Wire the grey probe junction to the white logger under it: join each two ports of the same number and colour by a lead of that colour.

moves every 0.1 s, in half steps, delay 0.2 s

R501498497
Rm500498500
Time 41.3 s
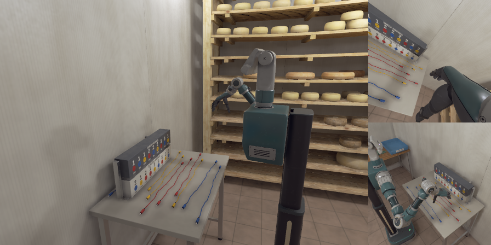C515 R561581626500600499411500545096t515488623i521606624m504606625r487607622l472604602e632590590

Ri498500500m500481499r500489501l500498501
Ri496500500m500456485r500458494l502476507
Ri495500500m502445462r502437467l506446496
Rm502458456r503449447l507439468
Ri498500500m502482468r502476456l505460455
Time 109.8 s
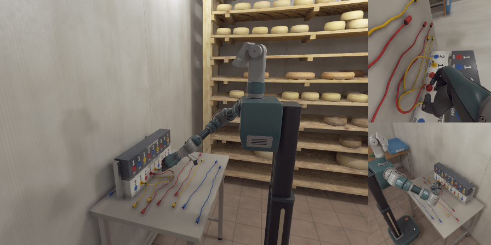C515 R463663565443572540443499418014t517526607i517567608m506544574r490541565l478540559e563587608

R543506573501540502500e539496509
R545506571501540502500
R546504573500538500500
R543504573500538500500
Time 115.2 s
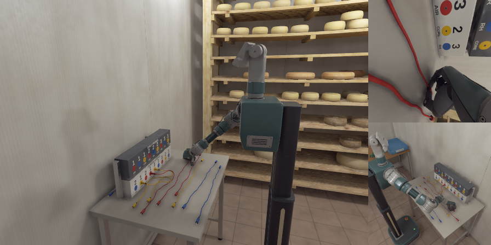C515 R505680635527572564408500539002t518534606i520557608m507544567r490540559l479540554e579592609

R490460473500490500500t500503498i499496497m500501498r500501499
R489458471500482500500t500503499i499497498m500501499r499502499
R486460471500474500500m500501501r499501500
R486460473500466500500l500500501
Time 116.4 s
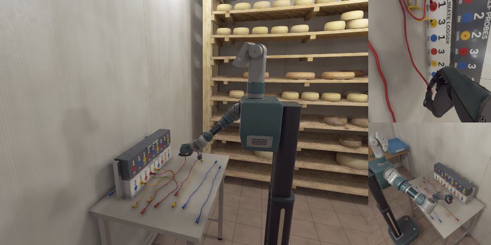C515 R493665621491572569401500487003t518534606i518558608m507545564r490542557l478541552e586580613

R476502470498462501500
R477500472500462500500i501496498m500499501
R477500472500462500500l501500500
R474500472498462501500
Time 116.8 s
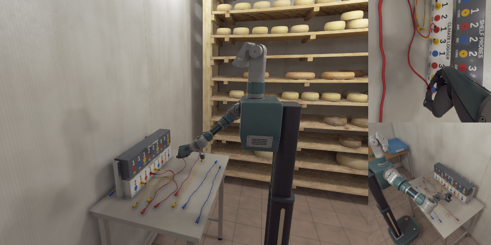C515 R488666615475572565407500463003t518534606i518558608m507545564r490542557l478541552e587579614

R474500472498464501500
R474500472500462500500t500504498i501495497m500501499l500500499
R474502472500462500500m500501498r500501499
R474502474500462500500t500503499i500496498
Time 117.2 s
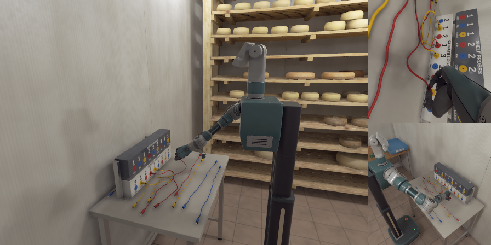C515 R482666608456572554422500437002t518534606i519558608m507544565r490542557l478541552e585579614

R474506482500462500500
R471508491500462500500m500500501e480528490
R470512502500464500500t500504498i501496498e477536485
R470516507500468500500t500503498r500499501l501500501e465538483
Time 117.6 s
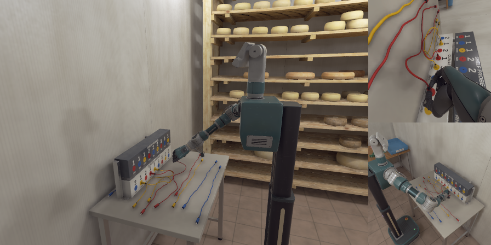C515 R476667603443572540443500418003t518534606i518557608m507545563r490543557l478541552e581581613

R464512509498474501500t500504498l501500500
R463512510498482501500t500503499
R469508508500490500500
R478504507l500500501
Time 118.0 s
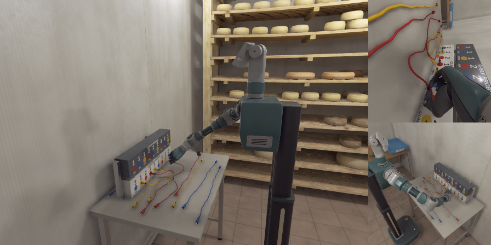C515 R469671604435572525463500407003t518534606i519558608m507545564r490542557l479541552e575588610

R487500502
hold
hold
R502498499
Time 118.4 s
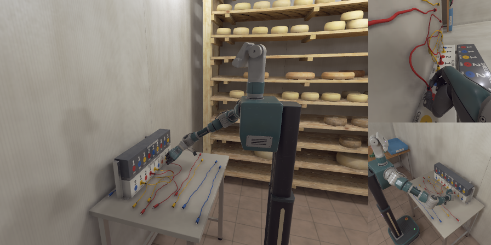C515 R463672606434572522468500405003t518534606i519557608m507545564r490542558l478541552e569591607

hold
hold
R500498497
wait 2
R493498500500496500500
R485496503499494498500
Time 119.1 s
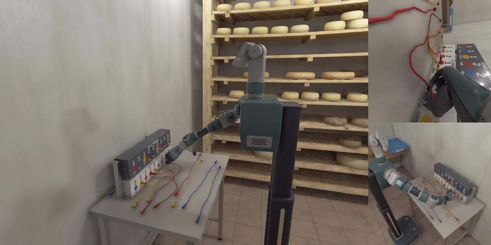C515 R463672606434572522468500405003t518534606i519557608m507545564r490542558l478541553e568591607

R485498503
R491498501
R494498499
R494498499
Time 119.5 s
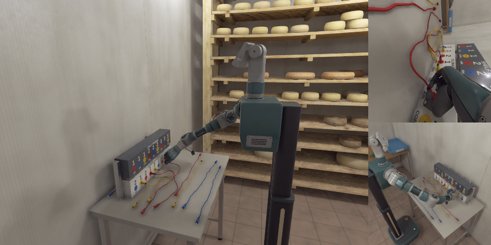C515 R460672607434573520470499405003t518534606i519557608m507545564r490542558l478541553e565592606

R494498499
R496498501
hold
hold
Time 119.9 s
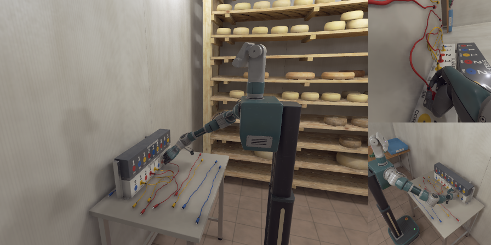C515 R459672607434573520470499405003t518534606i519557608m507545564r490542558l478541553e563592605

hold
hold
Rt501507497i501493496m500499501r500500501
R499496498t501512494i502489493
Rt502515492i503486491m500499500r500500499
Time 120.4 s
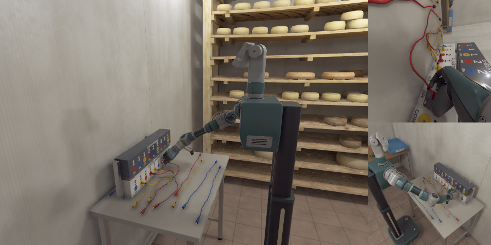C515 R458672607434573520470499405003t518534606i519557608m507545564r490542558l478541553e563592605

R497496500m500501499r500501498l500500499
R496496501t502519489i504483489m500501498
R491496501t502522486i504480486
R490496503t502525484i505478484r500500499l500500499
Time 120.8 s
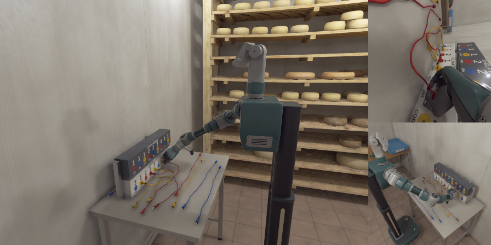C515 R458672607434573520470499405002t518534606i518557607m507544565r490542558l478541553e563592605

R486496505t503527481i506476481
R486496505t504530478i506474478
R486496505t504531476i507473476
R484496505m500500499
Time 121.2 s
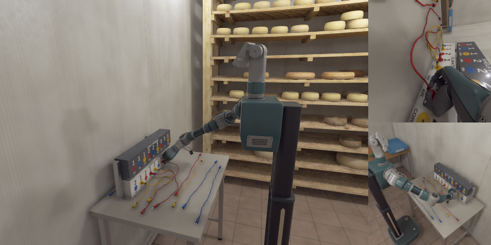C515 R457672608434573520470499404002t518534607i519557607m507545563r490543556l478541551e561592605

R482496506i507472477
R483496507
Ri506472479
hold
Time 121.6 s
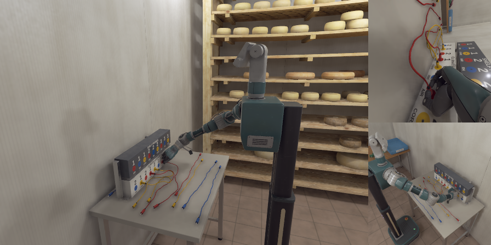C515 R456672608435573520471499404002t521535607i519558606m507545563r490543556l478541551e560593604

Rt499527478i507470475
hold
R494496499t499515491i503482490
R500496497t500500501i500499500
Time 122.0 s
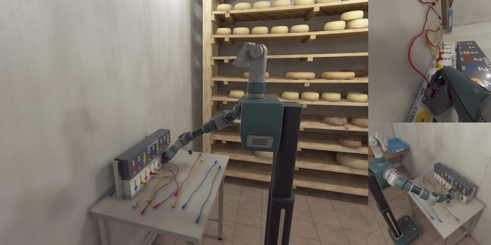C515 R455672608434573520471500404000t523537606i519559608m507545562r490543556l478541551e559593603

R505496494t500499500i500501500
R507498492t500498500i500502500
R513500491t500498499i500503500
R525502487t500498499i500503500
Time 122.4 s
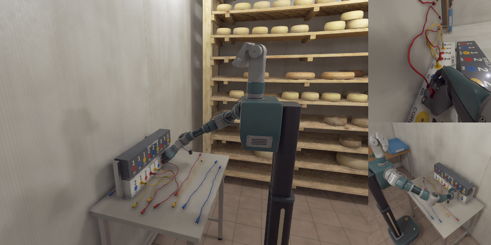C515 R456672608434573520470500405002t523535607i519560608m507545562r490543556l478541551e560593604

R526504488t500498499
R516500495m500500501
Rt497498501i499500500m500499505r500498503l501498503
Rt496499501m500498507r500498506l501498505
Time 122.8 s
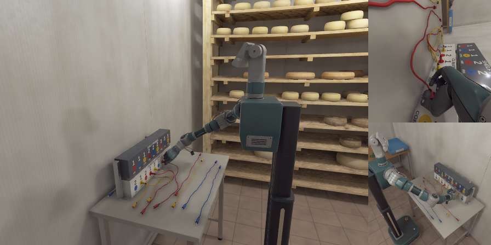C515 R459673607434573520470499405006t523533606i519563608m507545562r490543556l478541551e564592606

Rt495505501i500495500m500499510r500498509l501498508
R500498497
Ri501495500r500500504
hold
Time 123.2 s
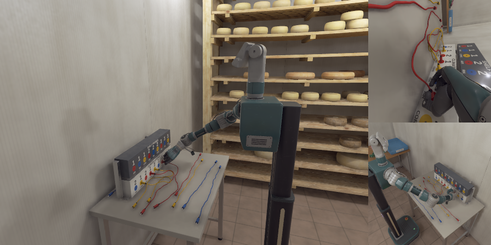C515 R460673607434573520470499405006t519532607i518562608m507543570r490540562l479539556e564592606

Rt500498499i500498499
Rt501505495i502492495m500500498r500500498l500501498
Rt502514491i503485490m500500497r500500497l501500497
Rt502516490i503485490m500500497l501500497
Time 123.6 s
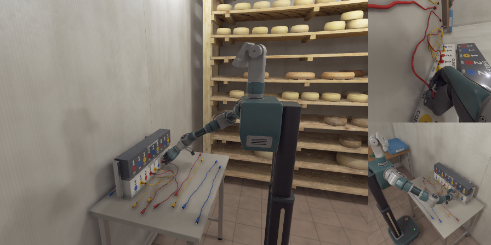C515 R460673607434573520470499405000t518535606i519557608m507544574r490540566l479539559e564592606

R500498497t501512494i502488494m500500497r500500497l501501497
R496496501t500509496i501491496m500500497r500500497l501500497
R490496503t500505498i501495498m500500497l500500498
R485494506t500504498m500500497r500500497l500500498
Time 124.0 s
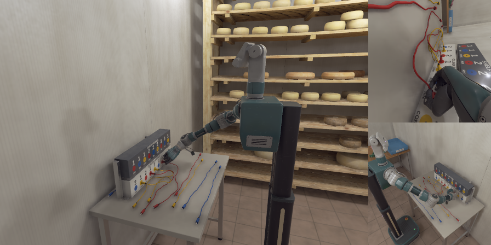C515 R460673607434573520470499405000t518537605i519554607m507544570r490540562l479540556e564592606

R479494505i501496499m500500497l500500498
R478494507t499502500i500497499m500500497r500501497l500501498
R478492507i500498500
R479492508t499502501m500501498r499501499
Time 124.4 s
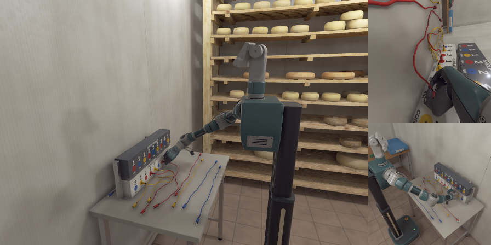C515 R459673607435573520471499404000t519538604i520553606m507544566r491540559l479540553e562593605

Ri500497500r499502499l500501499
Rt499503500i500496499
Rt499504500l500501499
R478492507501502502500i501495499m500500499r500501499
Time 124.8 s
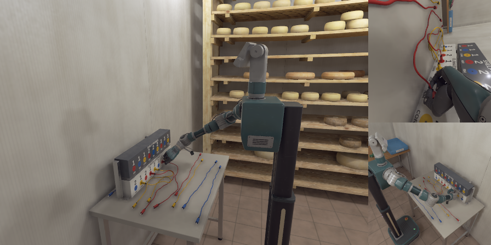C515 R459673607435573519471500404000t519537604i519554606m507545564r490542557l479541552e562593604

R478492504
R480492503
hold
hold
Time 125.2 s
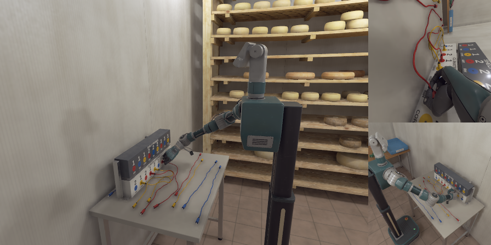C515 R458673607435573520471500404000t519537604i520553606m507545563r490543556l478542551e561593604

R486492501t499503500i500498500m500500501
R493490498t498497502i499504501m500499505r500498504l501498502
R504486495t498492503i498511502m500499506r500497508l500499505
R517480490t498490503i498513502m499498508r500498506l500498505
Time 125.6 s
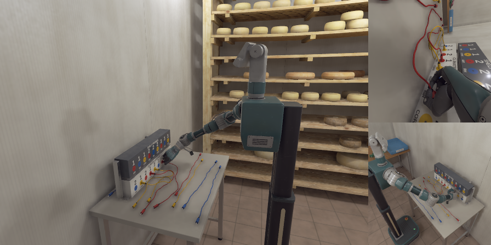C515 R458673607434573520471500404000t519537604i520553606m507545563r490543556l478542551e561593604

R529472486500504500500t497490502i498511501m499500507l500499504
R541468485500508500500i499505500r500500502l500500502
R551466482500518500500t500499500r500500502l501500502
R560470481500526500500t500501499r500500502
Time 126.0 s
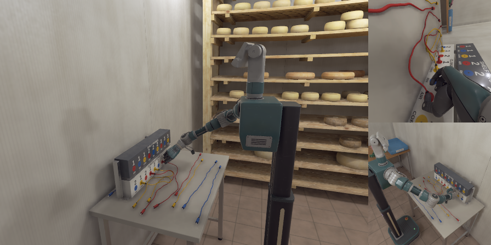C515 R461669606435572522469500405013t517527607i517567608m506543573r490540563l478539557e566590607

R565478490500532500500r500500502l500500502
R564486506500536500500l500500502
R558494525500538500500
R552498541500538500500
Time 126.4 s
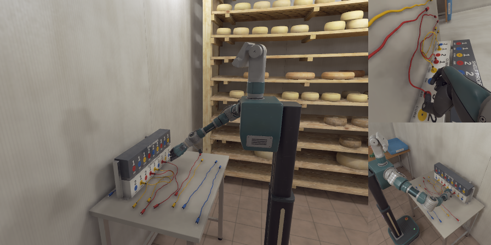C515 R474664605440572534450500413014t517527606i517568608m506544574r490540565l478539559e579581613

R551502552502538499500
R552502554503536500500
R551502552501536502500
R552504554500538500500
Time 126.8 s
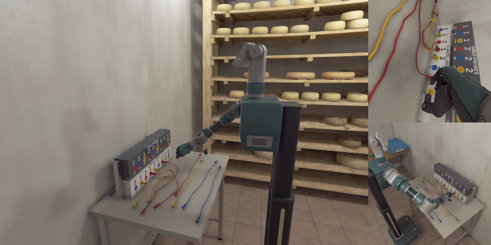C515 R486664615452573549428500430014t517527606i517568608m506544574r490540566l479539560e589576614

R550502555500538500500
R550502555503538500500
R552504554503538500500
R549502553500538500500
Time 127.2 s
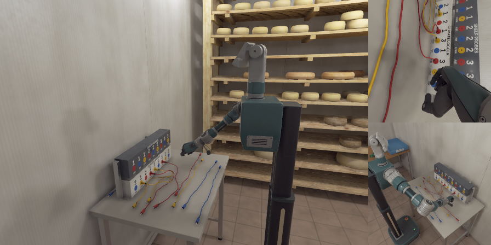C515 R497665627467573560412500452014t517527606i517568608m506544574r490540566l479539560e595574614

R552504554500538500500
R552502554502538499500
R552504554502538499500
R549506553501536502500
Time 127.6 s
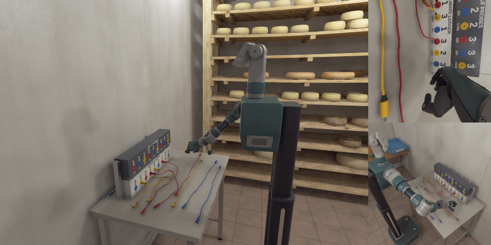C515 R508667639485572567402500478014t517527606i517568608m506544574r490540566l479539560e598571615

R547514550501538502500
R542520544502538499500
R533528535502536499500
R526532526500532500500
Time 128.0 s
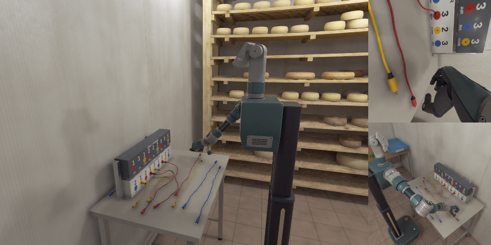C515 R519669651503572569400500505014t517527606i517568608m506544574r490540566l479539560e599571615

R519526516500524500500
R511514509500516500500
R505506504503508500500
hold
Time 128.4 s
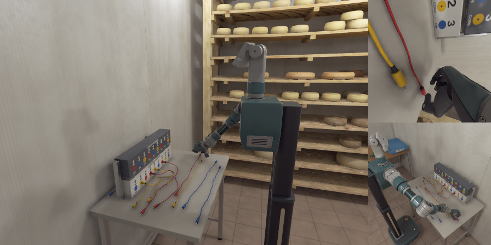C515 R524675656518572567403501525014t517527606i517568608m506544574r490540566l479539560e597577613

R502500499500500500500
hold
hold
hold
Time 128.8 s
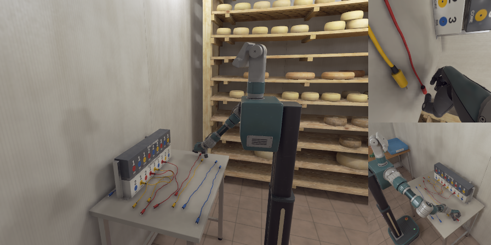C515 R525676657519572567404500528014t517527606i517568608m506544574r490540566l479539560e596579613

R502502499
R502512499501502502500
R503520500501504502500
R502522499
R502518499
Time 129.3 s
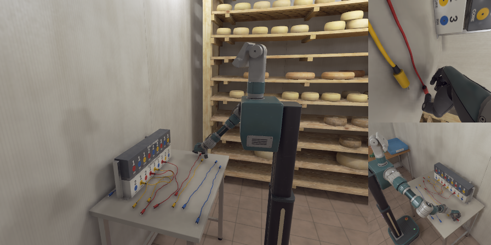C515 R525678657520572567404500528014t517527606i517568608m506544574r490540566l479539560e596580613

R500514497
R502506499t501504500i501495500
hold
R503502498
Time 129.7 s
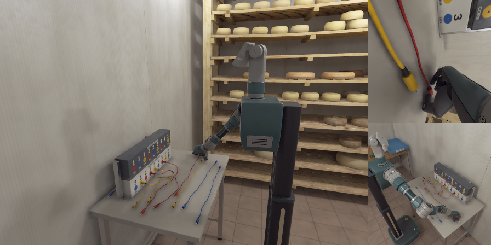C515 R525681657520572567404499529013t516527606i517567607m506544574r490540566l479539560e595583612

R502502496t501502500i501495500
Ri500495500
R502502496t500502500
R504500495t500503500i500495500
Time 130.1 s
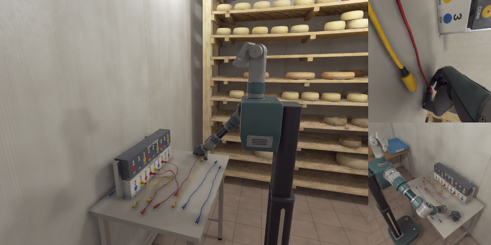C515 R525681658520572567404499529007t517531606i518563607m506544574r490540566l479539560e595583612

hold
Rt500503500i500495500
Rt500499500i500499500
Rt501501499i501497499r500500499l500500499
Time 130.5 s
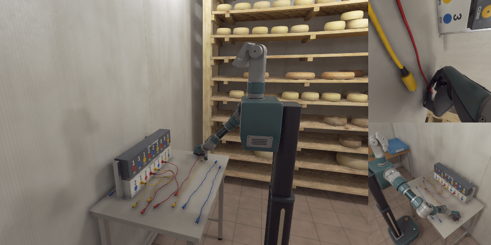C515 R525681657520572567404499529003t517533606i518559608m506544574r490540566l479539560e595583612

Rt501505498i501495497m500500497r500500497l500500497
Rt501507497i501493496l501500497
R502500496m500500497r500500497
Rt501507497i502492497m500500497r500500497l501501498
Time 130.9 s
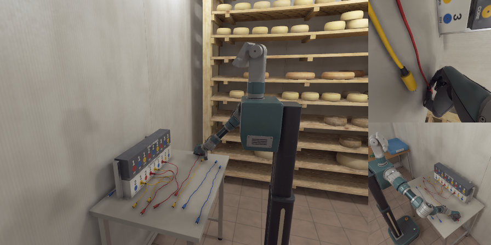C515 R525681657520572567404499529002t518534606i519558607m506544572r490540564l478539558e595583612

Rm500500497l501500498
Rm500500497r500500497l500500498
Rm500500497r500500497l500500498
hold
